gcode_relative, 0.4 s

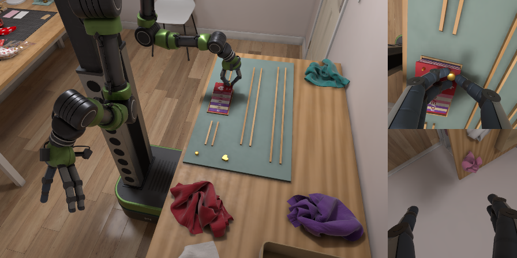R 119 -688 355, 16 -74 -65, 90 -16 41, 126, tips 0 -75 146, 12 74 147, -12 74 147. L 421 202 73, 0 0 -100, 99 13 0, 6, tips 0 13 145, 12 -13 147, -12 -6 144. Base. Camera 547 -933 985, -19 64 -74, 97 24 -4

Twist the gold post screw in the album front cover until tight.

T1 G91 G1 X-0.4 Y0.0 Z0.1
T2 G91 G1 X-1.5 Y1.4 Z0.7 A-0.4 B0.0 C44.8 S15.1
T2 M100 (thumb) 0.0 3.6 0.3
T2 M100 (index) 0.0 -2.9 -0.5
T2 M100 (middle) 0.0 -3.2 0.3
